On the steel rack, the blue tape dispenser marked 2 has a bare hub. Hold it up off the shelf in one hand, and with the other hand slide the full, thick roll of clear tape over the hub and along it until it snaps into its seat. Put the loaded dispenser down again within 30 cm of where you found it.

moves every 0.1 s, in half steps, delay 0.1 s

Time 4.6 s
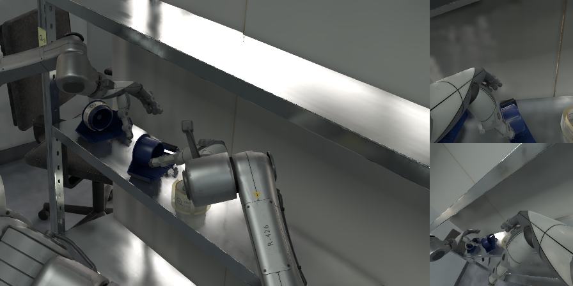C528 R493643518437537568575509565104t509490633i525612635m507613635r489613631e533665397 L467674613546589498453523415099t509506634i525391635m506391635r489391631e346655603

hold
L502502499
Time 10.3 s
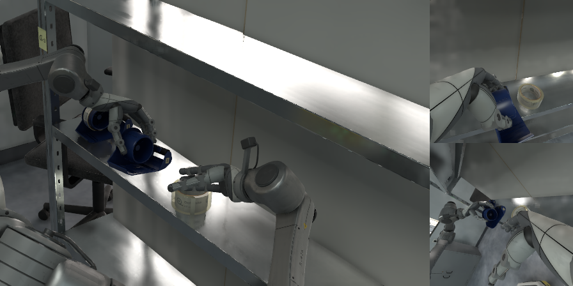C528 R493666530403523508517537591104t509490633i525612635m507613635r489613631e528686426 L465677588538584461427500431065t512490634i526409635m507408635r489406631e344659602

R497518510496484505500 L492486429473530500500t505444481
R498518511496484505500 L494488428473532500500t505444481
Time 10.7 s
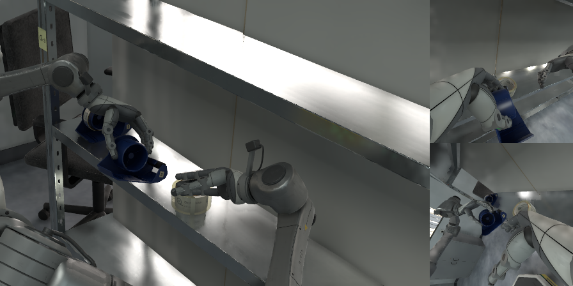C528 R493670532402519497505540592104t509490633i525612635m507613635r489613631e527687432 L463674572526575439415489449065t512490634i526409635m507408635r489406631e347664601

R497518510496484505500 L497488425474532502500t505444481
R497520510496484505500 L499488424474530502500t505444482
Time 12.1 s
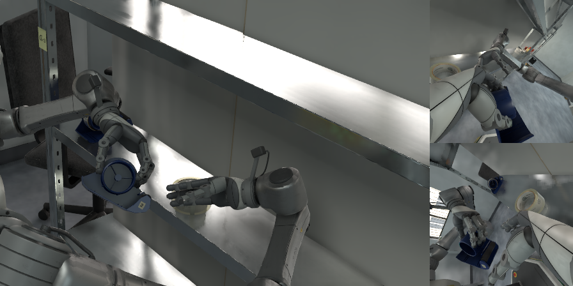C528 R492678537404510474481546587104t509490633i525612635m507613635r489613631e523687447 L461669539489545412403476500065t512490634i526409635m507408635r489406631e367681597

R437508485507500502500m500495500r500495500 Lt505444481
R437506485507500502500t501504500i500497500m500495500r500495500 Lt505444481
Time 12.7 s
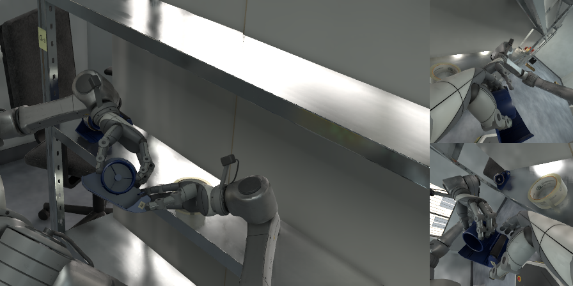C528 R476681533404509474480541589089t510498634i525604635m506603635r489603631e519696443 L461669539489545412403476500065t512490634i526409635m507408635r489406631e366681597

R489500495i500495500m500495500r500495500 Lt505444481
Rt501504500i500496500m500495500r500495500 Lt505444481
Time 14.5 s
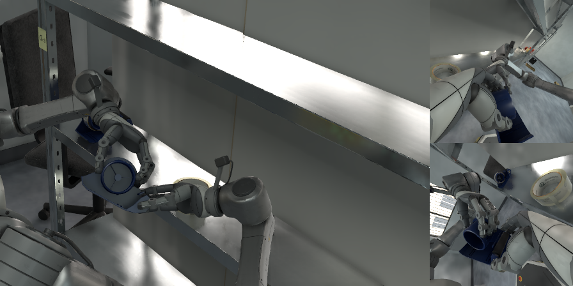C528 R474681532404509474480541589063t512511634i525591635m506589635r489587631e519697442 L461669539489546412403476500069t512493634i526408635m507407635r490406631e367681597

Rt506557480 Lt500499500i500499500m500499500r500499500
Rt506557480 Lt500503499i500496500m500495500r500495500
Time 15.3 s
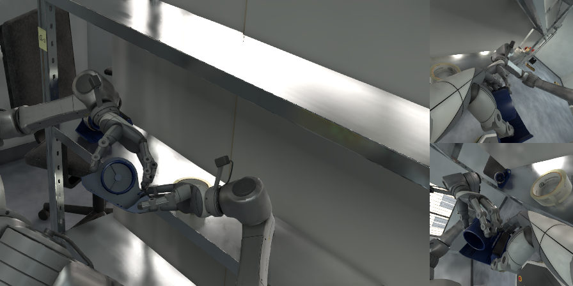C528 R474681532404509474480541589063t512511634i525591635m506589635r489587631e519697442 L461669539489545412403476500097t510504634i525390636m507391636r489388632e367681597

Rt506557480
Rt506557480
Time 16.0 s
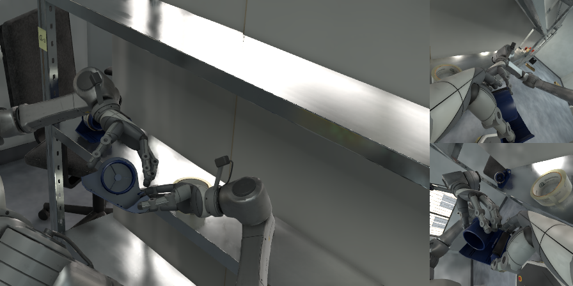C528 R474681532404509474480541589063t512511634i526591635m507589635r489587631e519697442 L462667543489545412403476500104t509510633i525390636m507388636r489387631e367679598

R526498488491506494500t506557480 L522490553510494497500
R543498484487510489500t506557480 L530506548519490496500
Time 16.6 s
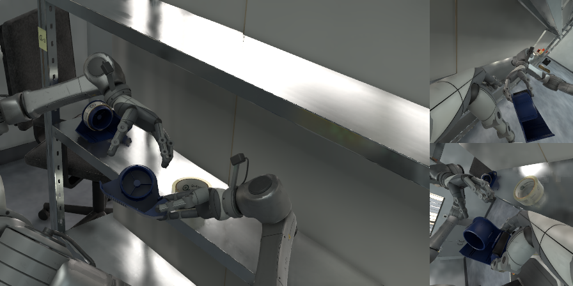C528 R486682529403515481492554584063t512511634i525591635m507589635r489587631e525690435 L471669559500560420403482487104t509510633i525390636m507388636r489387631e369673600

R571500475478516484500t506557480 L546534536533482491500
R571502475479516485500t506557480 L546536536532482489500
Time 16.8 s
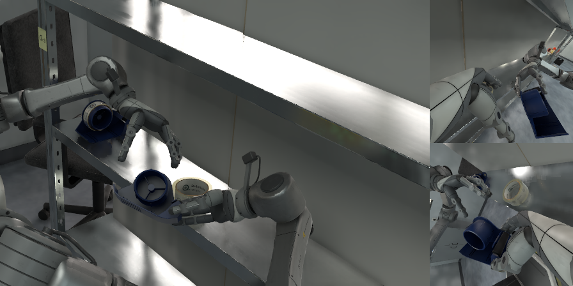C528 R493682527403519485499561579063t512511634i525591635m507589635r489587631e528685432 L476673564507569428403486478104t509510633i525390636m507388636r489387631e370671601

R572500477479514485500t506557480 L549534536532480489500
R571500475477514485500t506557480 L549536536533480491500
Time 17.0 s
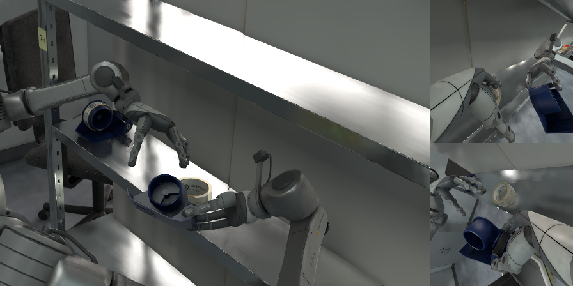C528 R501683525403523489507566574063t512511634i525591635m507589635r489587631e531680429 L481677568513576436404492471104t509510633i525390636m507388636r489387631e371670601

R569500476477514485500t506557480 L549534536531480492500
R569500476478516484500t506557480 L550534538531480492500
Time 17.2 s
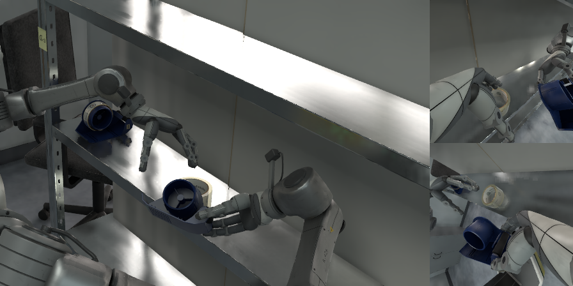C528 R509683522404527492515572568063t512511634i525591635m507589635r489587631e533675427 L487681572520582446407499464104t509510633i525390636m507388636r489387631e372669601

R560500481482514486500t506557480 L542528534528484492500
R539498486487508489500t506557480 L527518520520490493500
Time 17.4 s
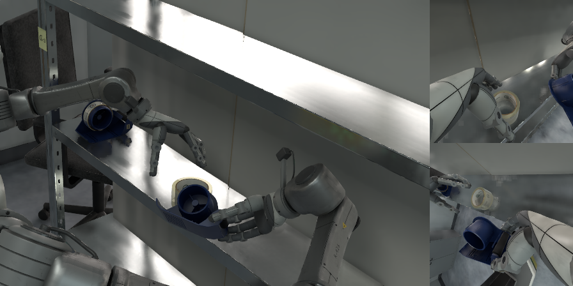C528 R516684520405532495522576561063t512511634i525591635m507589635r489587631e535670426 L492685577525587457409505458104t509510633i525390636m507388636r489387631e374669601

R517498493t505557480 L513506508509494496500
R503498498499500498500t505557480
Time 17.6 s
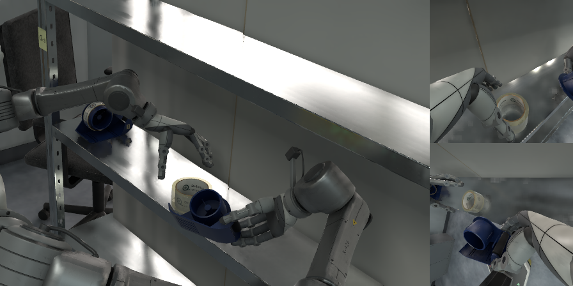C528 R522684519407535497528578556063t512511634i525591635m507589635r489587631e536667425 L496688580529589465411511455104t509510633i525390636m507388636r489387631e376668601

Rt505557480
R496498498500500500500t505557480 L496500498
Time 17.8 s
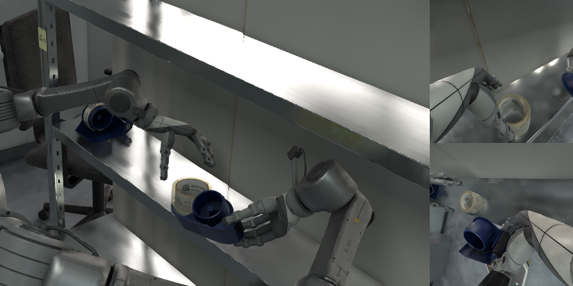C528 R522684519407536497528578555063t512511634i525591635m507589635r489587631e536667425 L497688581530589465412512455104t509510633i525390636m507388636r489387631e376668601

Rt505557480
R497498500t505557480
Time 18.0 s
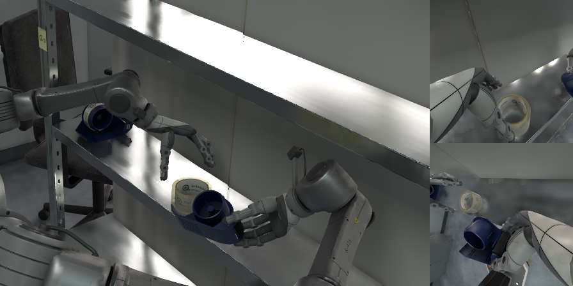C528 R522684519407536497528578555063t512511634i525591635m507589635r489587631e536667425 L497688580530589466412512455104t509510633i525390636m507388636r489387631e376668601

Rt505557480
Rt505557480
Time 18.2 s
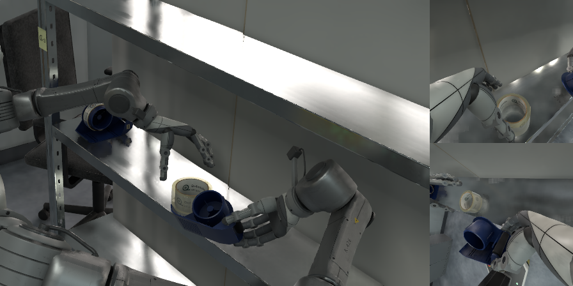C528 R522684519407536497528579555063t512511634i525591635m507589635r489587631e536667425 L496688580530589466412512455104t509510633i525390636m507388636r489387631e376669601

R497498500t505557480
R496496501t505557480
Rt505557480
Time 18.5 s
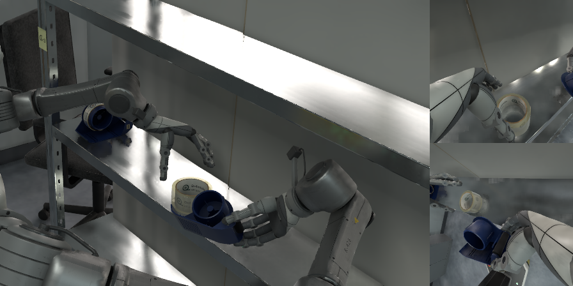C528 R522684519407536497528579555063t512511634i525591635m507589635r489587631e536667425 L496688580530589466412512454104t509510633i525390636m507388636r489387631e376669601

Rt505557480
R499498498t505557480
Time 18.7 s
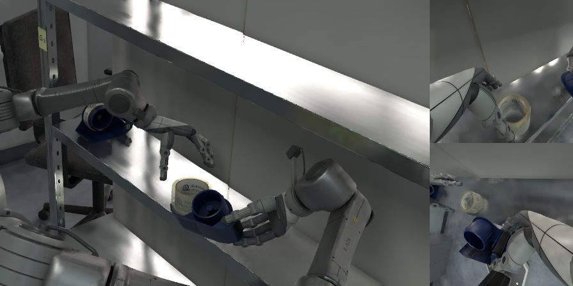C528 R521684519407536497528579555063t512511634i525591635m507589635r489587631e536667425 L496688580530589466412512454104t509510633i525390636m507388636r489387631e376669601

Rt505557480 L499500498
Rt505557480 L502516493
Rt505557480 L507532485
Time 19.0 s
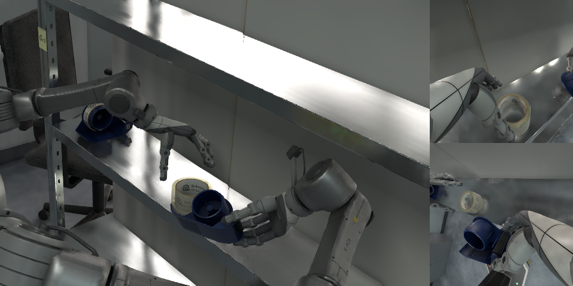C528 R522684519407536497528579555063t512511634i525591635m507589635r489587631e536667425 L497688580530589466412512454104t509510633i525390636m507388636r489387631e376669601

Rt505557480 L509540481
Rt505557480 L510538480
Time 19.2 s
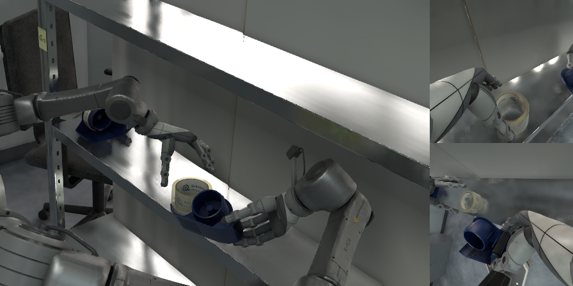C528 R522684519407536497528579555063t512511634i525591635m507589635r489587631e536667425 L498692579530589466412512455104t509510633i525390636m507388636r489387631e376670601

Rt505557480 L509540481
Rt505557480 L507536482
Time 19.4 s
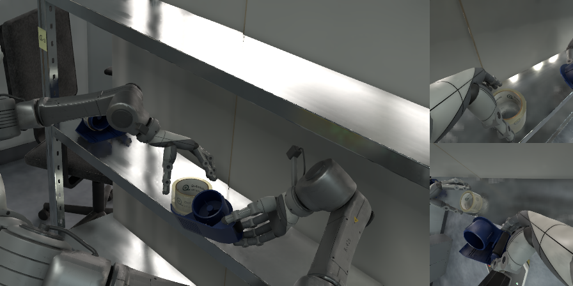C528 R522684519407536497528579555063t512511634i525591635m507589635r489587631e536667425 L499697577530589466412512455104t509510633i525390636m507388636r489387631e377673600

Rt505557480 L503524488
Rt505557480 L501512492
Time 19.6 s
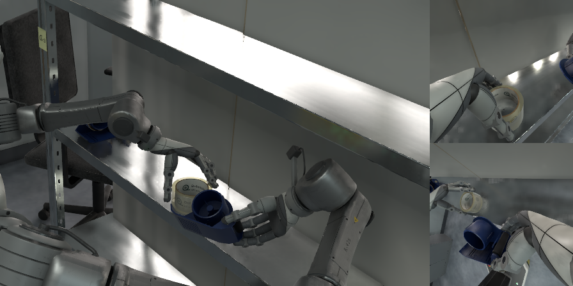C528 R522684519407536497528579555063t512511634i525591635m507589635r489587631e536667425 L500700575530589465412512455104t509510633i525389635m507388636r489387631e378675599

Rt505557480 L499506496
Rt505557480 Li500499500
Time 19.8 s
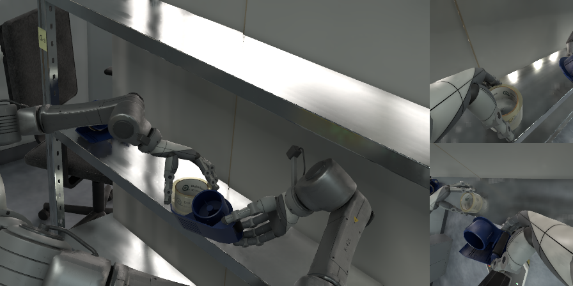C528 R522684519407536497528578555063t512511634i525591635m507589635r489587631e536667425 L500701575530589466412512454104t509511633i525388635m507388636r489387631e378676598

Rt505557480
Rt505557480
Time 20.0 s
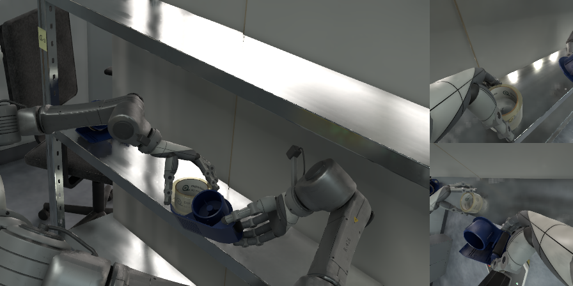C528 R522684519407536497528578555063t512511634i525591635m507589635r489587631e536667425 L500701575530589466412512454104t509511633i525387635m507388636r489387631e378676598

Rt505557480 Lt500497501m500501500r500501500
Rt505557480 Li500501500m500505500r500505500
Rt505557480
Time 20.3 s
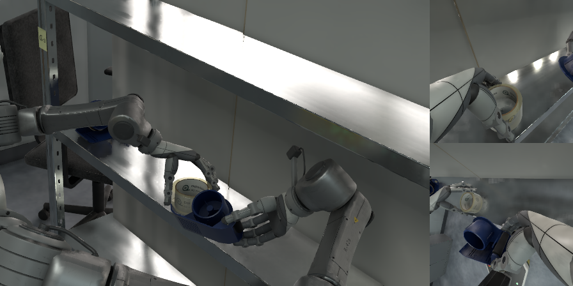C528 R522684519407536497528579555063t512511634i525591635m507589635r489587631e536667425 L500702575530589466412512455104t509511633i525387635m507388636r489387631e378676598

Rt505557480 Lt500499501m500504500r500504500
Rt505557480 Lm499500500r500504500
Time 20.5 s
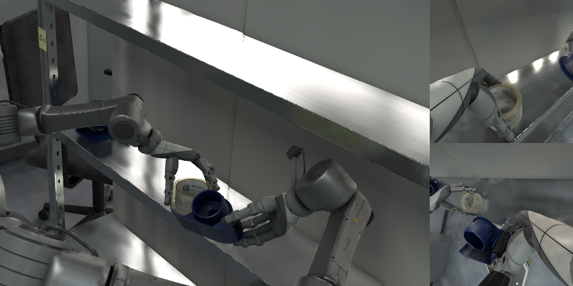C528 R522684519407536497528579555063t512511634i525591635m507589635r489587631e536667425 L500702575530589466412512455104t509509633i525387634m507391635r489391631e378676598

Rt505557480 Lt500480503i499514503m500505500r500505500
Rt504557480 Lt501457502i499527504m500512500
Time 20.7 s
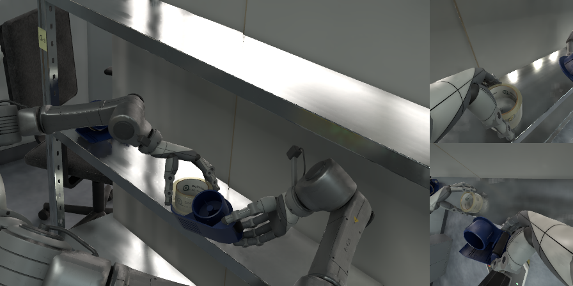C528 R522684519407536497528579555063t512511634i525591635m507589635r489587631e536667425 L500702575530589466412512455103t509509633i525387634m506392635r489393631e378676598

Rt504557480 Lt503438496i498538503m500519500
Rt504557480 L496496498t502443495m499519499
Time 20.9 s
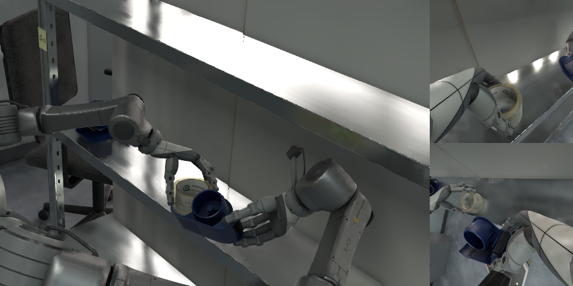C528 R522684519407536497528578555063t512511634i525591635m507589635r489587631e536667425 L500702575530589466412512455094t510502635i525390635m507393635r489396631e378676598

Rt504557480 L492478493t502443493i497539501m499522499r500503500e503498500
R500500500t504557480 L488456487502500499500t502444493i497540501r500509501e501488504
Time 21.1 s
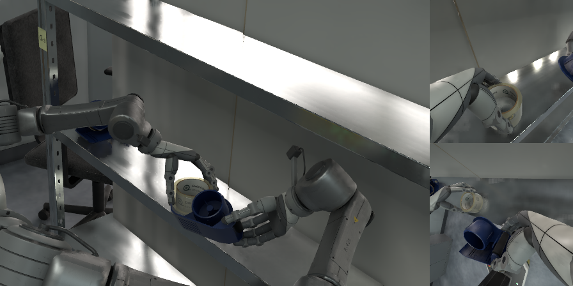C528 R522684519407536497528579555063t512511634i525591635m507589635r489587631e536667425 L500701575530589466412512454093t510500635i526390635m507392635r489396631e378676598

R498506501t504557480r501491499 L481438474504502499500t502444493e502476509
R500514503t504557480 L477430462508506497500t502443493r500508500
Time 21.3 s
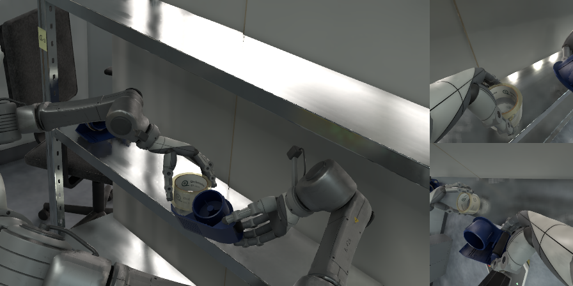C528 R522684519407536497528579555063t512511634i525591635m507589635r489587631e536667425 L498696573530589466412513454092t510501635i525392635m507394635r489398632e378675599

R502522506498500501500t504557480 L474424447511512495500t502442493i498536501r500507500
R504526509t504557480 L473422436515516494500t502442493
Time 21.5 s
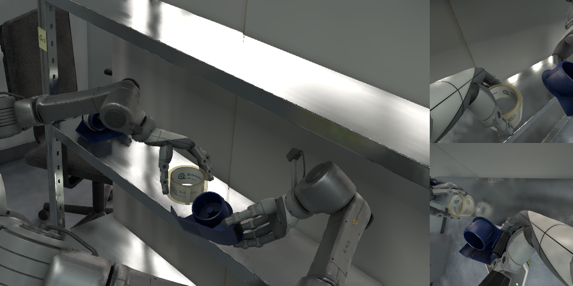C528 R522686520407535496528579555063t512511634i525591635m507589635r490587631e536667426 L496689569530590468411515457092t510502635i525393635m506394635r489399631e378672600

R501524512498500501500t504557480 L473422426518518494500t502442493r500505500
R497520510498500501500t504557480 L475424419520520493500t502442493
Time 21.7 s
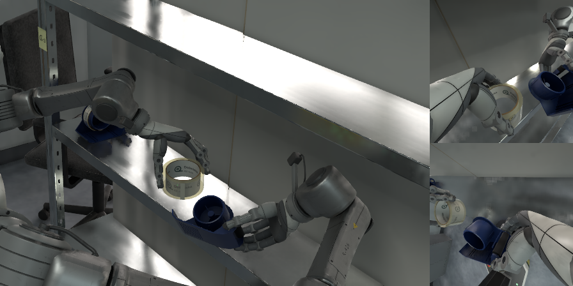C528 R523689521406535496527579554063t512511634i525591635m507589635r490587631e535668427 L493681562531591472409520464092t510502635i526393635m507394635r489399631e378667601

R492512509498500501500t504557480r500491499 L480426415521522492500t501442493
R484502509497500502500t504557480 L483432413523524491500t501442493r500504501
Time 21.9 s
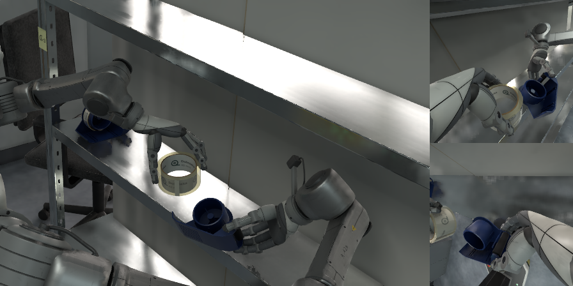C528 R522691522406534496527580554063t512511634i525591635m507589635r490587631e535669429 L491674554531592477407525472092t510502635i526393635m507394635r489399631e380663602

R477486509t504557480 L492440412523526491500t501442493
R470470507497500502500t504557480 L501452413525526489500t501442493e563474488
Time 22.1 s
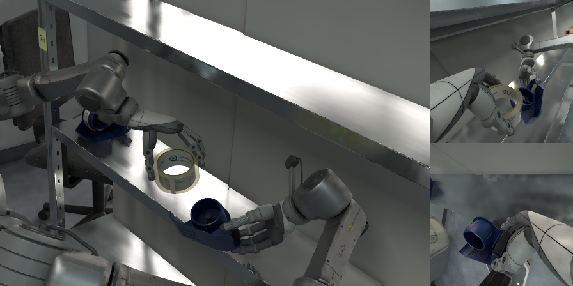C528 R521691523406533495526581553063t512511634i525591635m507589635r489587631e535670430 L490667545533593482406530482092t510502635i526393635m507394635r489398631e385658603

R464454504t504557480 L510464416526526488500t501442493r501508500
R458446501497500502500t504557480 L514476421525526489500t501442493
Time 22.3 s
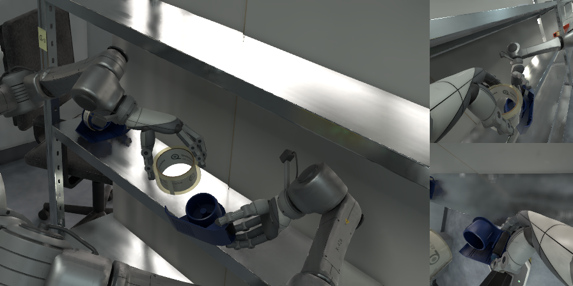C528 R518688524406533495525582552063t512511634i525591635m507589635r489587631e535669431 L491663537535593487406535494092t510502635i526393635m507394635r489398632e391654602

R464454499t504557480 L513486443517520493500t501442493
R477470499t504557480 L508492470509512496500t500442493r500504500
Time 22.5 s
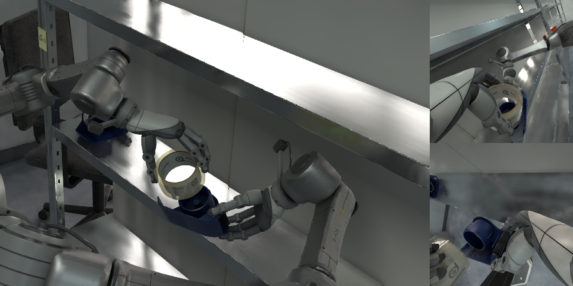C528 R513682524405532495525582551063t512511634i525591635m507589635r489587631e535667431 L492661529537592492408538505092t510502635i526393635m507394635r489399631e398652600

R490484500t504557480 L503498490503504498500t500442493
R496492501t504557480 Lt500442493
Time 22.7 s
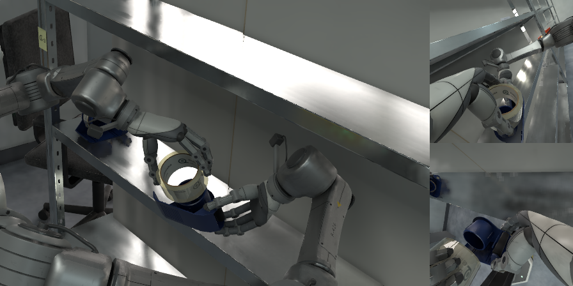C528 R512680524405532494525582551063t512511634i525591635m507589635r489587631e536666431 L493661527538592494408538509092t510502635i526393635m507394635r489399631e401651599

Rt504557480 Lt500442493
Rt504557480 Lt500443493
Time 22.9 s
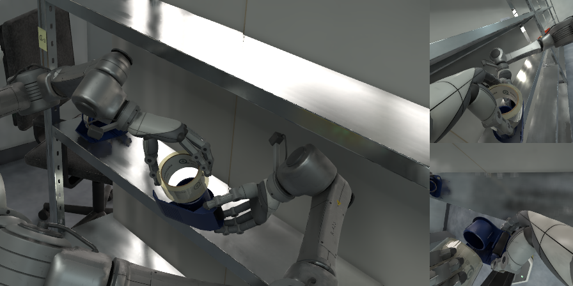C528 R512680524405532494525582551063t512511634i525591635m507589635r489587631e536666431 L494661527538592493408539509092t510502635i526393635m507394635r489399631e401651599

Rt504557480 Lt500443493r501504501
Rt504557480 Lt500443493
Rt504557480 L497500502t500443493m500520499r501505501
Rt504557480 L500506510494502499500t499443493r500508500
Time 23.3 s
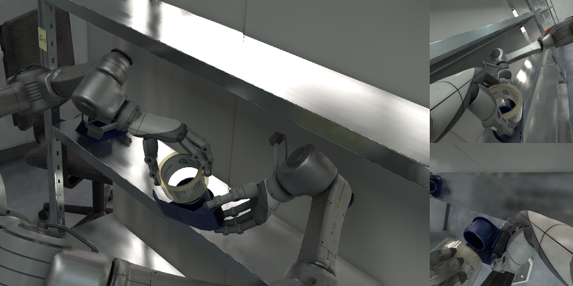C528 R512680524405532494525582551063t512511634i525591635m507589635r489587631e536666431 L494661527538592493408539509092t510502635i526393635m507394635r489398631e401651599

Rt504557480 L502512516490502500500t499443493
Rt504557480 L503518518t499442493
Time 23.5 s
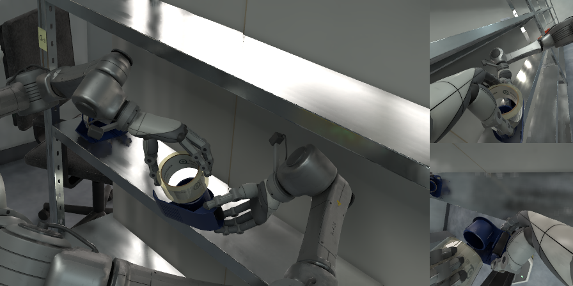C528 R512680524405532494525582551063t512511634i525591635m507589635r489587631e536666431 L494661528538592492408539509092t510502635i526393635m507394635r489399632e400652599

Rt504557480 L505522514496502501500t499442493r501503500
Rt504557480 L505526511t499442493i497534501r501502500
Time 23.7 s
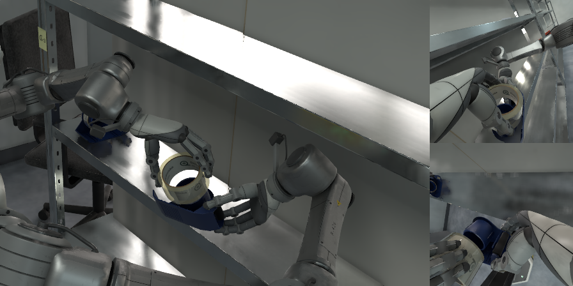C528 R512680524405532494525582551063t512511634i525591635m507589635r489587631e536666431 L494663530538592489408539508092t510502635i526394636m507395635r489399631e398655600

Rt504557480 L505526511t499442493r501503501
Rt504557480 L507528512t499442493r500505501
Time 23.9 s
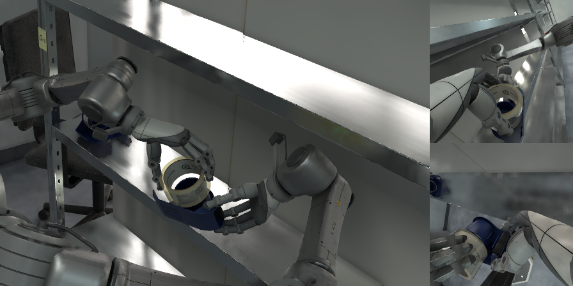C528 R512680524405532494525582551063t512511634i525591635m507589635r489587631e536666431 L495666531538592488408539509092t510502635i526393635m507394635r490399631e396657600

Rt504557480 L508532514t499443493r500507501
Rt504557480 L511536515t499443493
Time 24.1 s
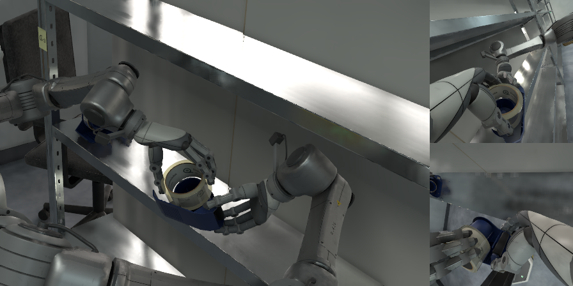C528 R512680524405532494525582551063t512511634i525591635m507589635r489587631e536666431 L496670533538592488408539508092t510502635i526393635m507394635r489399632e395660600

Rt504557480 L509530513t499443493r501507500
Rt504557480 L504518509t499443493
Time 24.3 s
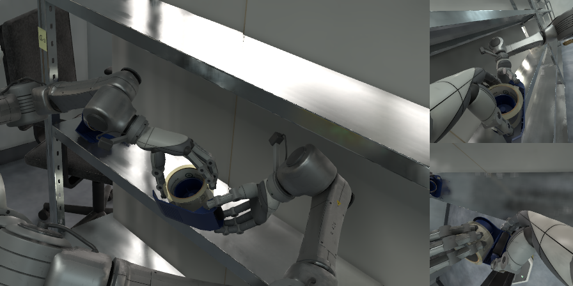C528 R512680524405532494525582551063t512511634i525591635m507589635r489587631e536666431 L497673534538592488408539509092t510502635i526393635m507394635r489399632e394661599

Rt504557480 L500508503t499443493
Rt504557480 Lt499443493
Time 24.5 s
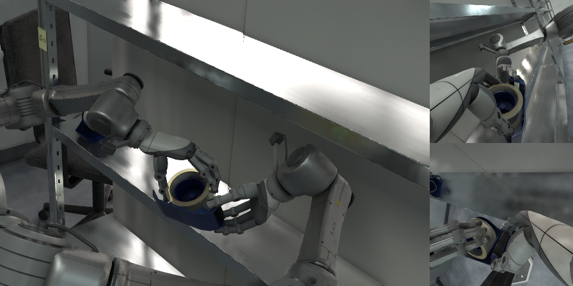C528 R512680524405532494525582551063t512511634i525591635m507589635r489587631e536666431 L498676535538592488408539508092t510502635i526393636m507395635r490399631e393663599

Rt504557480 Lt499443493
Rt504557480 Lt499443493r501506500
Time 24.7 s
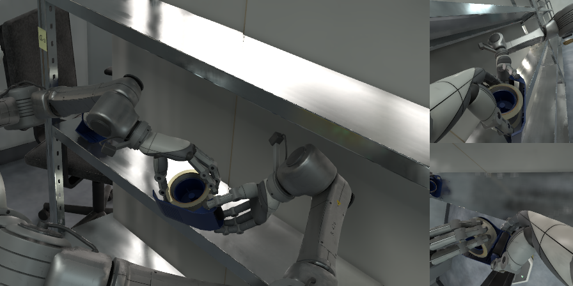C528 R512680524405532494525582551063t512511634i525591635m507589635r489587631e536666431 L498676535538592488408539508092t510502635i526394636m507395635r490399631e393663599

Rt504557480 Lt499443493
Rt504557480 L498502501t499443493
Rt504557480i498466493 L502512506503498500500t499443493r501505501
Rt504557480 L504520509t499443493
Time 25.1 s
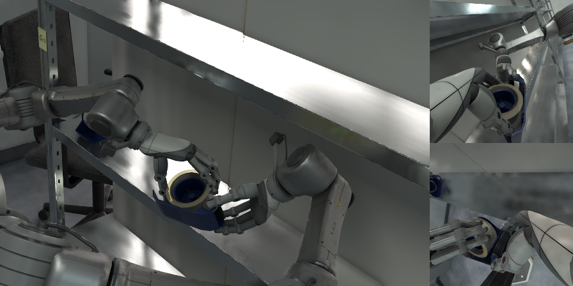C528 R512680524405532494525582551063t512511634i525591635m507589635r489587631e536666431 L498676535538592488408539508092t510502635i526394636m507395635r490399631e393663599

Rt504557480 L507524510t499443493r501506501
Rt504556480i498465493 L507528512503498500500t498443493r500507500
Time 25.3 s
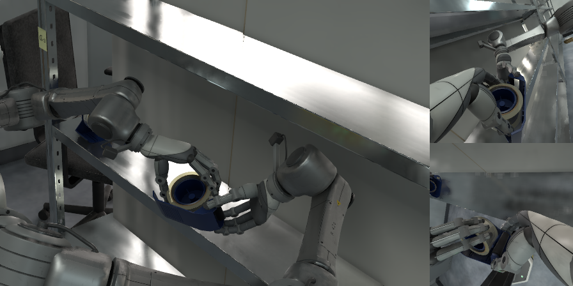C528 R512680524405532495525582551063t512512634i525592635m507590635r489587631e536666431 L499678536538592489408539508092t510502635i526393635m508394635r490399632e393664599

Rt504555480i498463493m500479495 L508530514t498443493e499520496
Rt506555480i499463493m500479495r500492499 L508534514t498443493i496534501e500524493
